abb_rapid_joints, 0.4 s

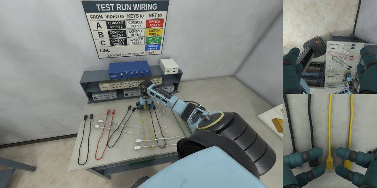R joints 22 40 -21 83 45 -94 -50, 472 -365 13, -4 1 -100, 48 88 -1, 19, tips 19 -18 108, 19 17 108, -19 17 108, -19 -17 108. L joints 148 17 -146 41 -33 115 -17, 500 277 574, 0 0 -100, 91 -43 0, 112, tips 19 66 131, 19 -66 131, -19 -66 131, -19 66 131. Torso joints 765. Base. Head -38 45. Camera 118 -51 648, 56 -44 -71, -62 -79 0
T_ROB_R: MoveAbsJ [21.8,40.2,-20.9,82.5,45.0,-94.2,-50.4], vmax, fine, tool0;
T_ROB_R: g_MoveTo 19.0;
T_ROB_R: Set_thumb [18.6,-18.4,107.9];
T_ROB_R: Set_index [18.6,16.8,107.6];
T_ROB_R: Set_middle [-18.6,16.8,107.6];
T_ROB_R: Set_ring [-18.6,-16.7,107.6];
T_ROB_L: MoveAbsJ [148.1,17.1,-145.8,40.9,-33.5,114.6,-16.8], vmax, fine, tool0;
T_ROB_L: g_MoveTo 111.7;
T_ROB_L: Set_thumb [18.6,66.1,131.1];
T_ROB_L: Set_index [18.6,-66.1,131.0];
T_ROB_L: Set_middle [-18.6,-66.1,131.0];
T_ROB_L: Set_ring [-18.6,66.1,131.0];
Set_torso [765.4];
Set_base [0.0,0.0,0.0];
Set_head [-38.1,45.0];

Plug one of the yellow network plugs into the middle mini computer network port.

T_ROB_R: MoveAbsJ [21.1,39.2,-21.9,80.0,43.8,-90.9,-51.4], vmax, fine, tool0;
T_ROB_R: g_MoveTo 20.9;
T_ROB_R: Set_thumb [18.6,-18.4,108.9];
T_ROB_R: Set_index [18.6,18.8,108.6];
T_ROB_R: Set_middle [-18.6,18.8,108.6];
T_ROB_R: Set_ring [-18.6,-18.7,108.6];
T_ROB_L: MoveAbsJ [148.0,17.0,-145.8,40.8,-33.4,114.7,-16.8], vmax, fine, tool0;
Set_base [0.1,-0.1,0.0];
